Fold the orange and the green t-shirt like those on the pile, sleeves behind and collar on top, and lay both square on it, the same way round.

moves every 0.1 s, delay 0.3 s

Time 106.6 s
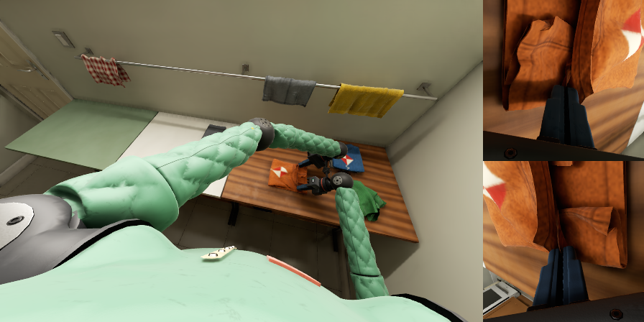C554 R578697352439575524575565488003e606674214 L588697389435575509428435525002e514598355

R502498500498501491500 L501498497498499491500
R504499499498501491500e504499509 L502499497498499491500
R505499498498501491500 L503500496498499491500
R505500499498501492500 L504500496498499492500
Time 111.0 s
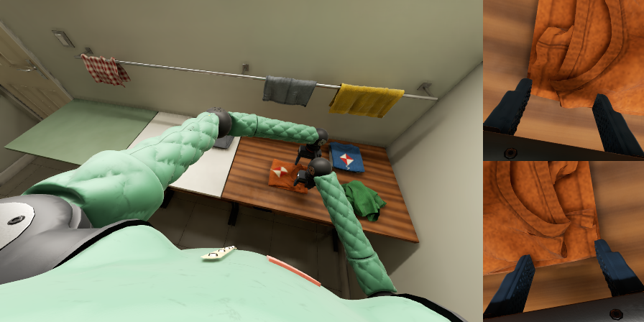C554 R583694354497599512597506476064e616670229 L591694387492599491403494525065e477600373

hold
R498500499 L499500499
R498503499 L499502499
R499505499 L499505499
R499507499 L499507499
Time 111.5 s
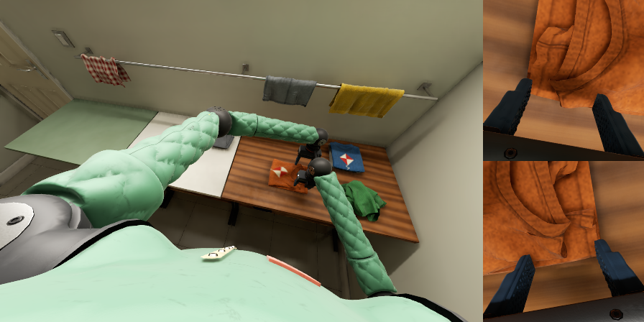C554 R583694354497599512597506476064e616670229 L591694387492599491403494525065e477599373

R499509499 L499509499
R499510500 L499510499
R499510500 L499510499
R499509499 L499508499
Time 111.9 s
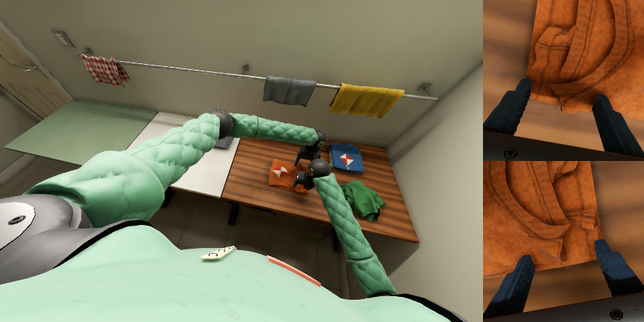C554 R582698354497599512597506476064e616670228 L591697387492599491404494526065e477601372

R499506499 L498505500500500500497
R499503500 L498503500500500500509
hold
R499502499500500500493 L499500500500500500494
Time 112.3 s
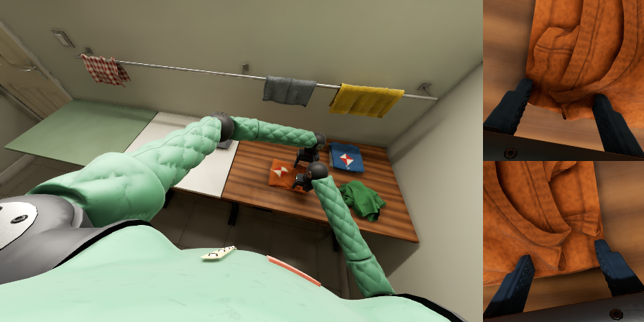C554 R582702354497599512597506476065e615671227 L591702387492599491403494526065e479603370

R498502500 L498501500
R497502500500500501490 L497500500500500500490
R496502500 L496500500
R496502500500500500492 L495500500500500499494
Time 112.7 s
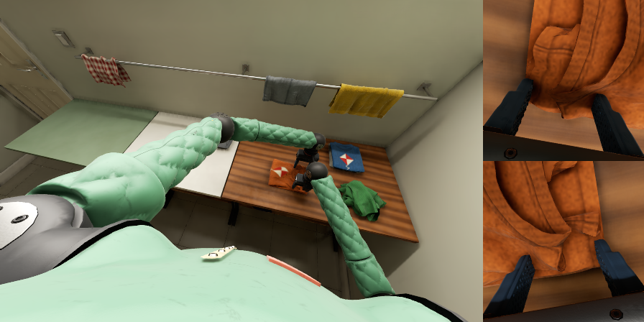C554 R583702354497599512597505476060e615671228 L591703388491599491404494526058e479604371

R495502500 L495500500
R495502500500500501495 L495500500500500500495
R495502500500500501500 L495500500
R496502500500500500494 L496501500500500500494
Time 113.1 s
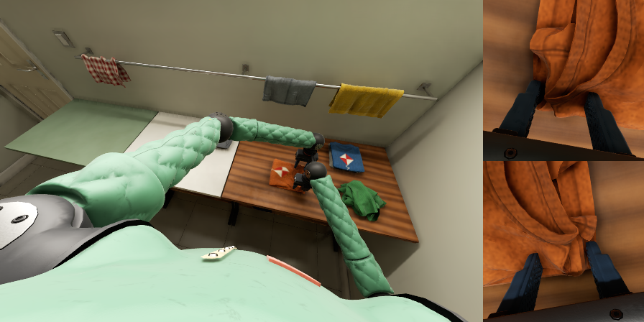C554 R581702355497599512597505476047e614671228 L590703388492599491404494526047e478604371

R496502500 L496500500
R496502500500500500494 L496500500500500499495
R496502500 L495501500
R496502500500500501494 L495501500500500500494e503500499
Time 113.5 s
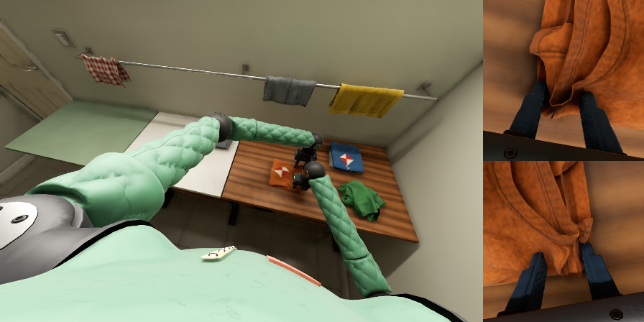C554 R580702355497599512597506476037e614671229 L589703389491599491404494526036e477604371

R495502500 L495501500
R496502500500500500495 L496501499500500500495
R495502500 L495501500
R495502500500500500493 L495501500500500499493
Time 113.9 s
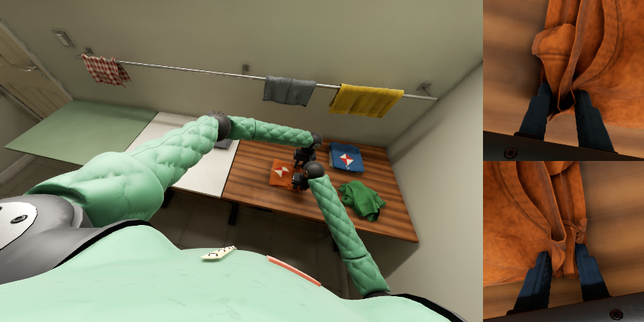C554 R579702355496599512597506476026e613672229 L588702389491599491404494526026e476603372

R495502499 L495501500
R496502499500500500493 L495501500500500500493
R496502499 L495501500
R496502499499500500494 L496502500500500500495
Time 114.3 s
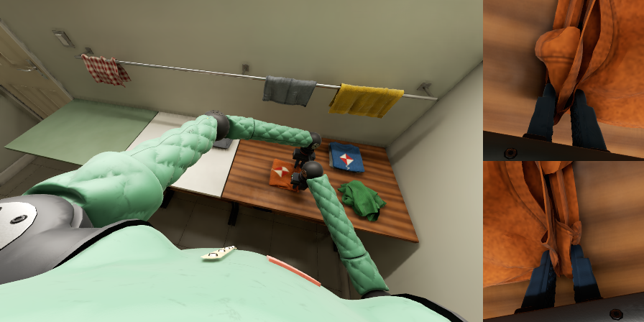C554 R578702356497599512597506476017e612672230 L587702389492599491404494526017e475603372

hold
R497502499499500500495 L497502499501500500495
R498502499500500500495 L497502499501500500495
R498502499500500500495 L498502499500500500495
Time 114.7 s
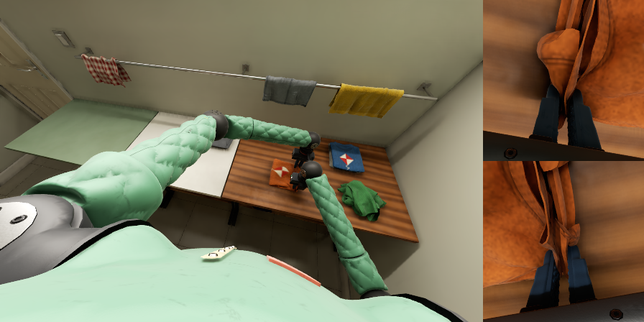C554 R577702356497599512597506476011e612672230 L586702390492599491404494526010e474603373

L498502499500500500495
L498502499500500500495
hold
hold
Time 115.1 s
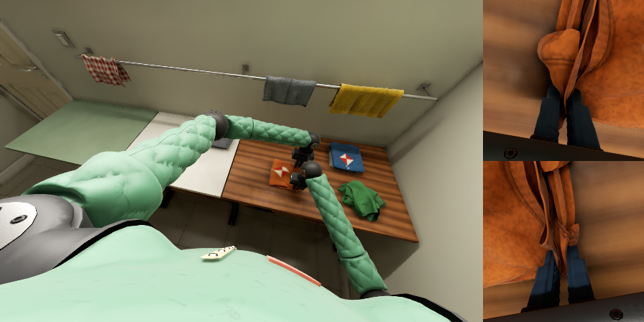C554 R577702356497599512597506476009e612672230 L586702390492599491403494526009e473603373

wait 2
R498500499 L497499499
R497497499 L497497500
R497492499 L497492500
R497488498 L497487499
R497484498 L497483499
R496481499500501499500 L497481499
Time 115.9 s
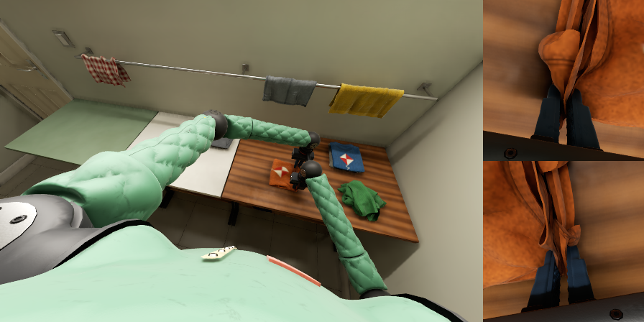C554 R576702356497599512597506476009e612672230 L585702390492599491403494525009e473603373

R497481499 L497480500500499499500
R498481499 L497481501
R499481500499499500500 L496481500500499500500e500492503
R500481500499498499500 L496480500500498500500e499491504
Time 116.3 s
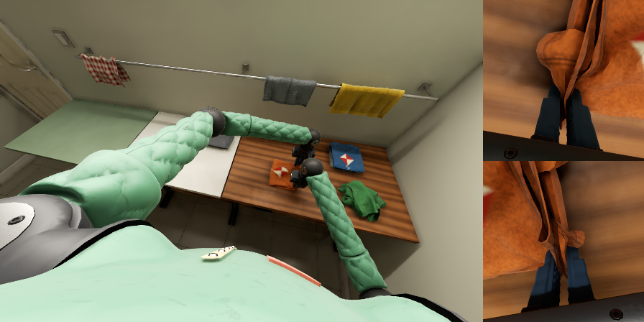C554 R575696355497599512597506476009e612672231 L584696389492599491403494526008e470600374

R501480499500497499500 L496480501500497499500e496494503
R501478499500496499500 L495479501500496498500e494493504
R501477500500495498500 L495477501500495498500e494492504
R501478500499494498500 L495477501499494498500
